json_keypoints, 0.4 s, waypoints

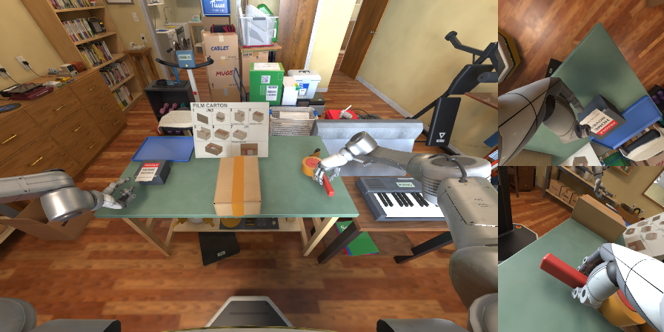R 645 -362 835, -12 0 -99, -2 100 1, 16, tips 15 31 134, 25 63 135, 7 64 136, -11 64 130. L 565 501 912, 97 -16 -18, 17 -3 98, 16, tips 15 -28 134, 16 -73 136, 7 -47 80, -11 -44 71. Base. Head 0 46. Camera 136 1 1467, 70 0 -72, 0 -100 0
{"right": {"points": [659.6, -362.6, 954.4, 645.8, -380.1, 835.1, 644.9, -344.4, 835.3], "thumb": [15.4, 31.4, 134.1], "index": [25.4, 62.9, 135.4], "middle": [6.6, 63.7, 136.1], "ring": [-11.3, 63.7, 130.3]}, "left": {"points": [448.8, 519.9, 933.4, 568.4, 500.0, 930.1, 562.2, 501.2, 894.7], "thumb": [14.9, -28.0, 134.0], "index": [16.3, -73.4, 135.7], "middle": [6.8, -47.0, 80.3], "ring": [-11.0, -43.6, 71.3]}, "base": [0.0, 0.0, 0.000], "head": [-0.001, 0.798]}

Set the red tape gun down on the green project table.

{"right": {"points": [658.2, -371.2, 947.4, 647.8, -383.4, 827.8, 646.5, -359.3, 827.9], "thumb": [15.2, 31.4, 133.3], "index": [26.1, 64.0, 135.3], "middle": [5.9, 64.9, 135.8], "ring": [-11.3, 64.5, 130.2]}, "left": {"points": [454.2, 518.0, 923.0, 574.0, 498.9, 919.5, 567.7, 500.1, 883.9], "thumb": [15.2, -28.1, 134.1], "index": [16.7, -72.9, 135.2], "middle": [6.7, -47.0, 80.1], "ring": [-11.0, -42.9, 71.4]}}
